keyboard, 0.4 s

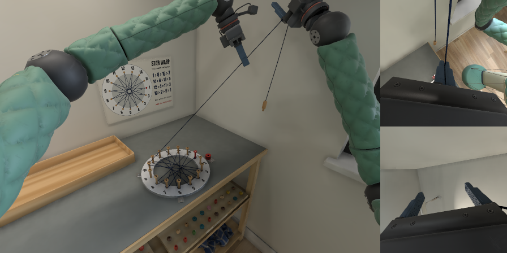R 305 -116 713, -35 -58 74, -25 82 52, 100. L 193 102 669, 50 87 -6, -12 0 -99, 0. Base. Head -6 28. Camera 549, 0 47 88, 100 0 0

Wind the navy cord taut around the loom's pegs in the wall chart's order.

R> d3 r2 w1 x1 L> d1
